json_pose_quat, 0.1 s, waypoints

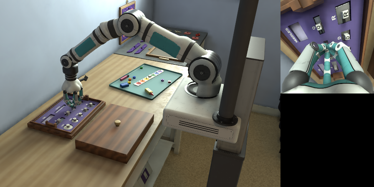R 723 -21 51, 0 0 -100, -31 95 0, 9, tips 0 -12 146, 11 -3 146, 7 9 146, -8 11 146, -13 -4 146. Base. Camera -77 1132 866, 30 -83 -48, -93 -36 4
{"arm": {"position": [0.723, -0.021, 0.051], "rotation": [0.002, 0.159, -0.987, 0.000], "gripper": 0.009, "thumb": [0.000, -0.012, 0.146], "index": [0.011, -0.003, 0.146], "middle": [0.007, 0.009, 0.146], "ring": [-0.008, 0.011, 0.146], "little": [-0.013, -0.004, 0.146]}, "base": [0.000, 0.000, 0.000]}

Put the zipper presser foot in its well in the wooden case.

{"arm": {"position": [0.722, -0.023, 0.051], "rotation": [0.001, 0.157, -0.988, 0.000], "gripper": 0.000, "thumb": [0.000, 0.000, 0.140], "index": [-0.003, -0.002, 0.138], "middle": [-0.003, -0.002, 0.137], "ring": [0.000, -0.004, 0.136], "little": [0.004, 0.001, 0.136]}, "base": [0.000, 0.000, 0.001]}
